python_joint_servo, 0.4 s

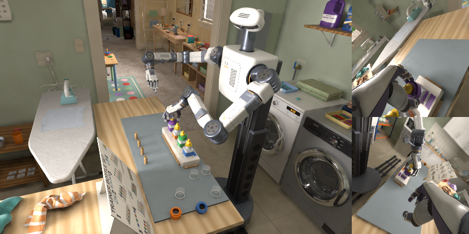R joints 33 71 -29 94 111 -88 -76, 450 -386 227, 0 1 -100, 0 100 1, 16, tips 15 25 124, 15 69 126, 6 43 74, -10 40 66, -22 39 59. L joints 49 6 -82 108 17 -88 65, 411 -130 123, -1 0 -100, -90 43 1, 45, tips 15 -15 125, 24 -74 125, 6 -75 126, -10 -40 66, -22 -39 59. Torso joints 829. Base. Camera 850 1027 866, -32 -80 -50, -94 35 4
right.servo_j([0.578, 1.241, -0.502, 1.639, 1.934, -1.528, -1.327])
right.gripper.move(0.016)
right.move_thumb(0.015, 0.025, 0.124)
right.move_index(0.015, 0.069, 0.126)
right.move_middle(0.006, 0.043, 0.074)
right.move_ring(-0.010, 0.040, 0.066)
right.move_little(-0.022, 0.039, 0.059)
left.servo_j([0.853, 0.113, -1.432, 1.879, 0.303, -1.533, 1.128])
left.gripper.move(0.045)
left.move_thumb(0.015, -0.015, 0.125)
left.move_index(0.024, -0.074, 0.125)
left.move_middle(0.006, -0.075, 0.126)
left.move_ring(-0.010, -0.040, 0.066)
left.move_little(-0.022, -0.039, 0.059)
torso.move(0.829)
base.move(0.000, 0.000, 0.000)

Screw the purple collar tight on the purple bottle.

right.servo_j([0.580, 1.239, -0.503, 1.639, 1.932, -1.529, -1.325])
right.move_index(0.015, 0.068, 0.126)
right.move_little(-0.021, 0.039, 0.058)
left.servo_j([0.882, 0.158, -1.439, 1.887, 0.383, -1.413, 0.991])
left.gripper.move(0.028)
left.move_thumb(0.016, -0.034, 0.122)
left.move_index(0.023, -0.067, 0.124)
left.move_middle(0.006, -0.067, 0.124)
left.move_ring(-0.010, -0.040, 0.063)
left.move_little(-0.021, -0.039, 0.056)
